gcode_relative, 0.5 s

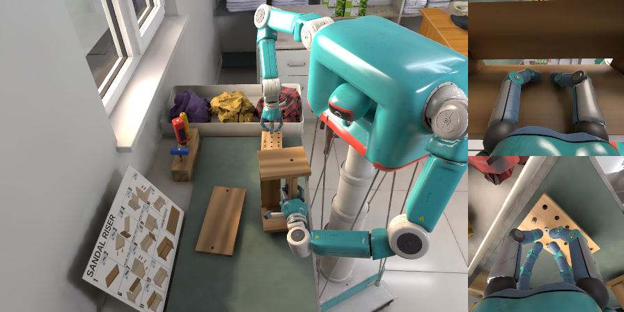R 138 -396 104, -1 0 -100, 56 83 -1, 18, tips 0 -15 123, 16 0 123, 0 16 123, -16 0 124. L 287 -10 173, -42 -91 -3, 63 -32 70, 19, tips 0 18 121, 19 0 122, 0 -14 122, -13 0 122. Base. Camera 755 663 1090, -27 -68 -68, -90 43 -7

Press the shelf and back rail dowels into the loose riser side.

T1 G91 G1 X0.0 Y0.0 Z0.0 A0.0 B0.0 C0.0 S17.6
T2 G91 G1 X-0.2 Y1.4 Z-16.1 A-0.5 B-0.5 C0.0 S3.7
